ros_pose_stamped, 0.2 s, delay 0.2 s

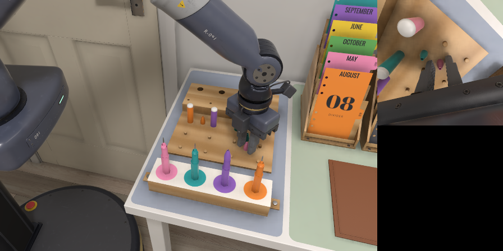R 617 60 15, 0 0 -100, 71 -71 0, 21. Base. Camera 535 -436 537, -8 72 -69, 100 10 -2
pose: {position: {x: 0.6168, y: 0.0596, z: 0.0148}, orientation: {x: 0.924, y: 0.382, z: 0.001, w: 0.001}}
gripper: {position: 0.0215}
base: {forward: 0.0000, left: 0.0000, turn_left: 0.000}

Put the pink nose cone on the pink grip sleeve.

pose: {position: {x: 0.6172, y: 0.0600, z: 0.0134}, orientation: {x: 0.924, y: 0.382, z: 0.001, w: 0.001}}
gripper: {position: 0.0094}
base: {forward: -0.0002, left: 0.0000, turn_left: 0.000}
